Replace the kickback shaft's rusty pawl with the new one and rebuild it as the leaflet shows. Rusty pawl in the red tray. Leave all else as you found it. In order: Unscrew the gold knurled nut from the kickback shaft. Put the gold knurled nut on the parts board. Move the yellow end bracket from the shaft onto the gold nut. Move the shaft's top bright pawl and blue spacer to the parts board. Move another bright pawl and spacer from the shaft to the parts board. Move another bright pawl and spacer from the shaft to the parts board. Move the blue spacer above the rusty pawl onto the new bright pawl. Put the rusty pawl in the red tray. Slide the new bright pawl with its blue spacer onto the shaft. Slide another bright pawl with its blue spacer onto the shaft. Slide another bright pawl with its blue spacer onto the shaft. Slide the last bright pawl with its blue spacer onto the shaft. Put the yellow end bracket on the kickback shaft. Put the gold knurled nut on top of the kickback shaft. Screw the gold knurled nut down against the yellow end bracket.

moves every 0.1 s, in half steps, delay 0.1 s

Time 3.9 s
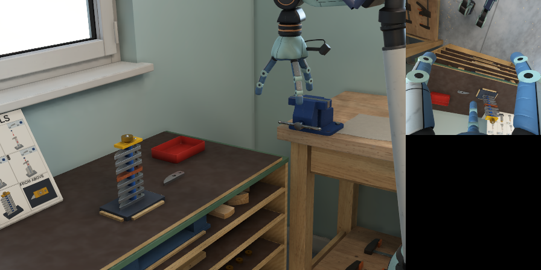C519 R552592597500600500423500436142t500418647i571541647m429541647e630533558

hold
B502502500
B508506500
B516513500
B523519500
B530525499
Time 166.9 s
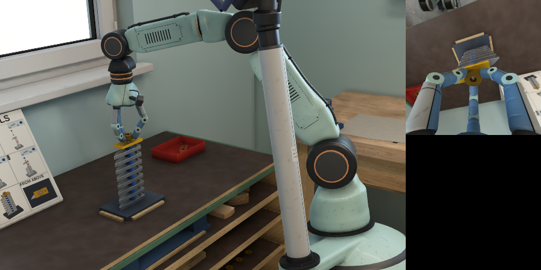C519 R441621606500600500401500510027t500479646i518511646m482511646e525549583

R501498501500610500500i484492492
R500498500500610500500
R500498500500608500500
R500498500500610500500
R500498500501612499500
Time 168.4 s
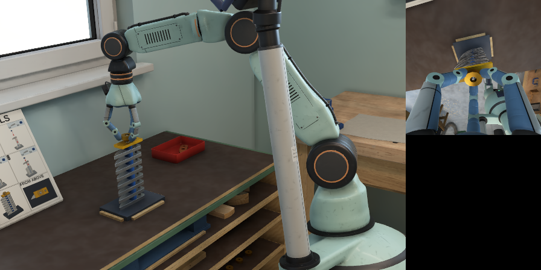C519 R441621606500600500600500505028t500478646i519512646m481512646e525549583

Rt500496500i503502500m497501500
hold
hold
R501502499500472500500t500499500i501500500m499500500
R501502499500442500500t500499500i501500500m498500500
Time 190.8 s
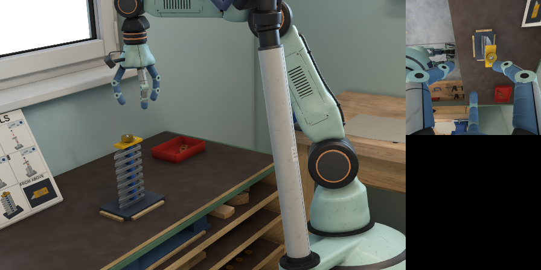C519 R453594597500600500467500595080t500452646i542524647m459524646e538542578

done
